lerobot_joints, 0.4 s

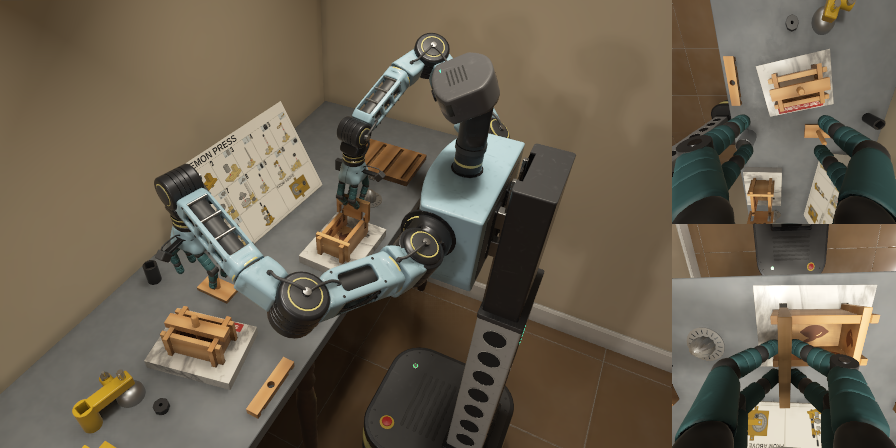R joints 126 30 -119 121 -67 67 170, 367 -70 138, 0 2 -100, 3 100 2, 5, tips 18 -10 130, 19 11 130, -19 11 131, -19 -10 130. L joints 113 69 -88 84 -84 114 16, 462 431 282, 0 0 -100, 100 -1 0, 70, tips 19 43 131, 19 -43 131, -19 -43 131, -19 43 131. Torso joints 662. Base. Camera -170 977 1113, 37 -65 -67, -88 -48 -1
{"right_j1.pos": 125.5, "right_j2.pos": 29.6, "right_j3.pos": -118.9, "right_j4.pos": 120.6, "right_j5.pos": -66.8, "right_j6.pos": 66.5, "right_j7.pos": 169.9, "right_grip.pos": 5, "right_thumb_x.pos": 18.5, "right_thumb_y.pos": -10.1, "right_thumb_z.pos": 130.1, "right_index_x.pos": 18.6, "right_index_y.pos": 11.4, "right_index_z.pos": 130.3, "right_middle_x.pos": -18.6, "right_middle_y.pos": 11.2, "right_middle_z.pos": 130.6, "right_ring_x.pos": -18.6, "right_ring_y.pos": -10.4, "right_ring_z.pos": 130.3, "left_j1.pos": 112.8, "left_j2.pos": 68.8, "left_j3.pos": -88.4, "left_j4.pos": 83.6, "left_j5.pos": -83.8, "left_j6.pos": 113.6, "left_j7.pos": 15.6, "left_grip.pos": 62, "left_thumb_x.pos": 18.6, "left_thumb_y.pos": 42.9, "left_thumb_z.pos": 131.0, "left_index_x.pos": 18.6, "left_index_y.pos": -43.0, "left_index_z.pos": 131.2, "left_middle_x.pos": -18.6, "left_middle_y.pos": -43.0, "left_middle_z.pos": 131.1, "left_ring_x.pos": -18.6, "left_ring_y.pos": 42.6, "left_ring_z.pos": 131.1, "t1.pos": 662.2, "forward.pos": 0.0, "left.pos": 0.0, "turn_left.pos": 0.0}

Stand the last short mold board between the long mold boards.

{"right_j1.pos": 124.4, "right_j2.pos": 29.2, "right_j3.pos": -120.1, "right_j4.pos": 120.9, "right_j5.pos": -68.5, "right_j6.pos": 65.0, "right_j7.pos": 170.6, "right_grip.pos": 0, "right_thumb_x.pos": 18.5, "right_thumb_y.pos": 10.0, "right_thumb_z.pos": 119.9, "right_index_x.pos": 18.6, "right_index_y.pos": -20.5, "right_index_z.pos": 108.4, "right_middle_x.pos": -18.6, "right_middle_y.pos": -21.2, "right_middle_z.pos": 109.5, "right_ring_x.pos": -18.6, "right_ring_y.pos": 19.7, "right_ring_z.pos": 111.3, "left_j1.pos": 112.8, "left_j2.pos": 68.8, "left_j3.pos": -88.4, "left_j4.pos": 83.6, "left_j5.pos": -83.8, "left_j6.pos": 113.6, "left_j7.pos": 15.6, "left_grip.pos": 62, "left_thumb_x.pos": 18.6, "left_thumb_y.pos": 42.7, "left_thumb_z.pos": 131.0, "left_index_x.pos": 18.6, "left_index_y.pos": -43.0, "left_index_z.pos": 131.2, "left_middle_x.pos": -18.6, "left_middle_y.pos": -43.0, "left_middle_z.pos": 131.2, "left_ring_x.pos": -18.6, "left_ring_y.pos": 43.0, "left_ring_z.pos": 131.1, "t1.pos": 662.2, "forward.pos": 0.0, "left.pos": 0.0, "turn_left.pos": 0.0}
